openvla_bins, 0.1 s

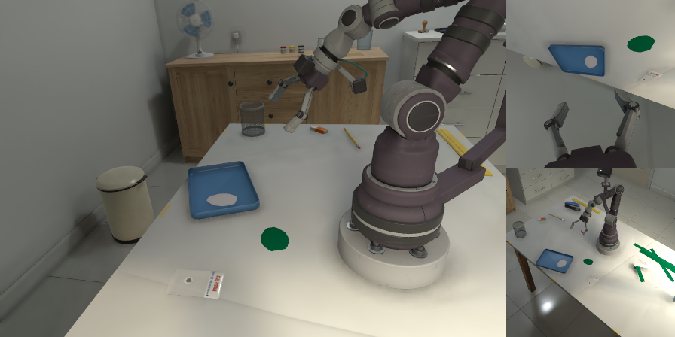R 52 -104 601, -56 65 51, 28 73 -62, 76. Camera 1147, -6 -89 -45

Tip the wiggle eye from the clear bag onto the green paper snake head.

118 139 127 145 106 108 202
